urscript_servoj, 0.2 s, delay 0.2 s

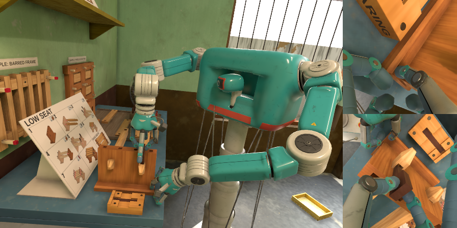R joints 77 16 -66 60 -104 91 -83, 522 -44 183, -2 -2 -100, 77 -64 -1, 6, tips 0 -9 122, 84 0 118, 0 10 122, -75 0 122. L joints 50 25 -74 70 -92 27 7, 492 -8 30, 21 -71 -68, 81 -27 52, 6, tips 0 0 123, 19 0 91, 0 -19 91, -19 0 91. Torso joints 593. Base. Camera 866 456 505, -64 -70 -31, -76 65 10
servoj([1.3370, 0.2826, -1.1486, 1.0542, -1.8180, 1.5848, -1.4539]) # right
rq_move(244) # right
set_thumb([0.000, -0.009, 0.122]) # right
set_index([0.084, 0.000, 0.118]) # right
set_middle([0.000, 0.010, 0.122]) # right
set_ring([-0.075, 0.000, 0.122]) # right
servoj([0.8762, 0.4346, -1.2894, 1.2258, -1.6072, 0.4697, 0.1202]) # left
rq_move(243) # left
set_thumb([0.000, 0.000, 0.123]) # left
set_index([0.019, 0.000, 0.091]) # left
set_middle([0.000, -0.019, 0.091]) # left
set_ring([-0.019, 0.000, 0.091]) # left
set_torso([0.593])
set_base([0.000, 0.000, 0.0000])

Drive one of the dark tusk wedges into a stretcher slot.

servoj([1.3401, 0.2815, -1.1493, 1.0507, -1.8123, 1.5903, -1.4543]) # right
rq_move(234) # right
set_thumb([0.000, -0.013, 0.122]) # right
set_index([0.085, 0.000, 0.118]) # right
set_middle([0.000, 0.013, 0.123]) # right
servoj([0.8761, 0.4338, -1.2907, 1.2235, -1.6063, 0.4729, 0.1202]) # left
rq_move(245) # left
set_thumb([0.000, -0.001, 0.123]) # left
set_index([0.019, 0.000, 0.092]) # left
set_middle([0.000, -0.020, 0.091]) # left
set_ring([-0.019, 0.000, 0.092]) # left
set_base([0.000, 0.000, -0.0001])
